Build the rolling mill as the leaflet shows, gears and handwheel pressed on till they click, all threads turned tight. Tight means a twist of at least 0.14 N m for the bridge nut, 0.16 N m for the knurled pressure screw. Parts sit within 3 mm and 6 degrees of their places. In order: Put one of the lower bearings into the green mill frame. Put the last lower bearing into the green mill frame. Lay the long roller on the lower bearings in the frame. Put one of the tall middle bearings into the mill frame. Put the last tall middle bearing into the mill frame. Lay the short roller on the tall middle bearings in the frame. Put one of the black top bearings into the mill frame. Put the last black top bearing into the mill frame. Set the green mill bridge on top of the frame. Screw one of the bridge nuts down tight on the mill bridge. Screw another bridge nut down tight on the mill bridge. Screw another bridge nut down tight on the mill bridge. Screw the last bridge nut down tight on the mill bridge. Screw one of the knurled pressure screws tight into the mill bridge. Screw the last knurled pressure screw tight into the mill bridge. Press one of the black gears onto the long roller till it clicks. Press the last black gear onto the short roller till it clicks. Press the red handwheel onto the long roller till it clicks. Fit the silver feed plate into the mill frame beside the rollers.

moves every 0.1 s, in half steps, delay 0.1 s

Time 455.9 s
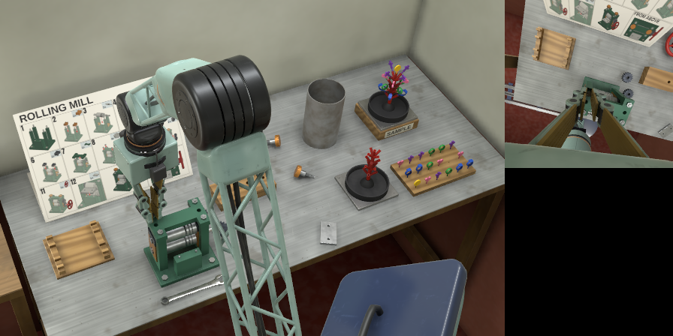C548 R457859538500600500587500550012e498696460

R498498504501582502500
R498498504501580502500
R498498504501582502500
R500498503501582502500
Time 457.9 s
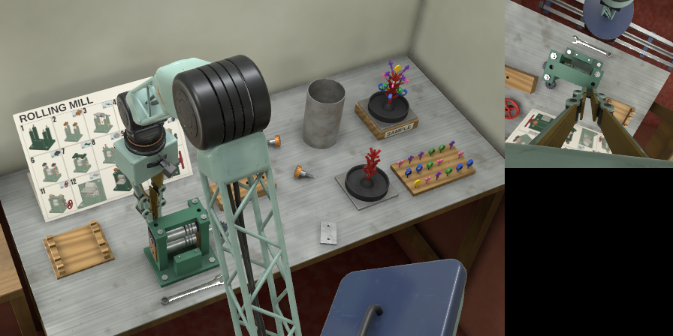C548 R457859539500600500423500436014e498696461

R500500500500496500500
R500502500500482500500
R502502499500462500500
R502502499500442500500
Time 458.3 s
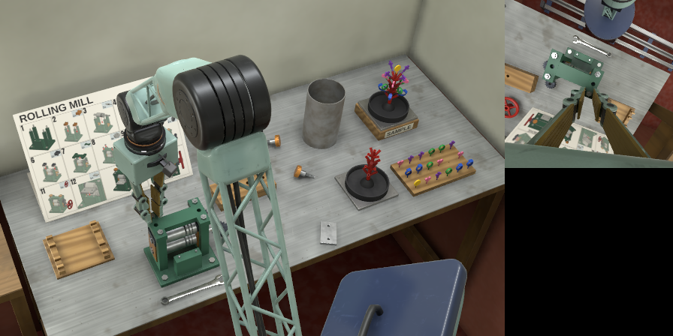C548 R457859539500600500427500432021e498696461

R500500500500428500500
R498500501500422500500
R500500500500420500500
R500500500500422500500
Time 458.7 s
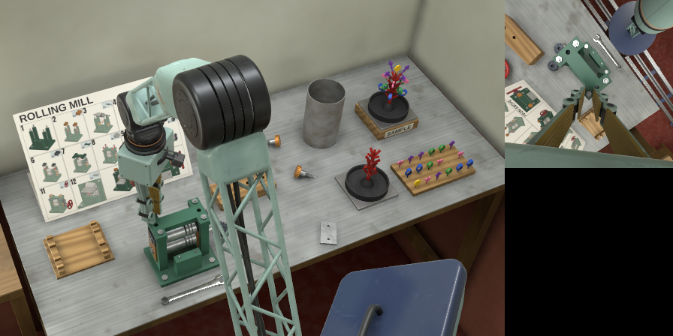C548 R457859539500600500470500405021e498696461

R500500500500422500500
R500500500500422500500
R500500500500422500500
R500500500500422500500
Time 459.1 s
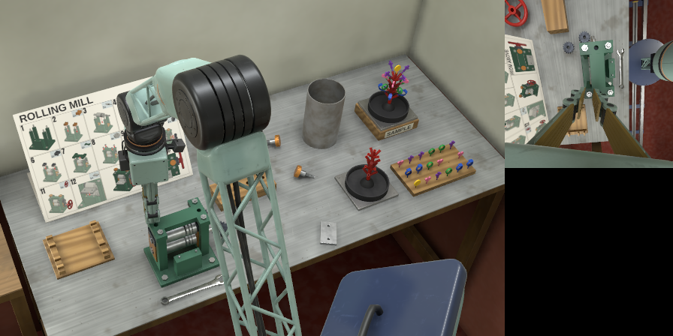C548 R457859539500600500529500404021e498696461

R500500500500422500500
R500500500500422500500
R500500500500420500500
R500500500500422500500
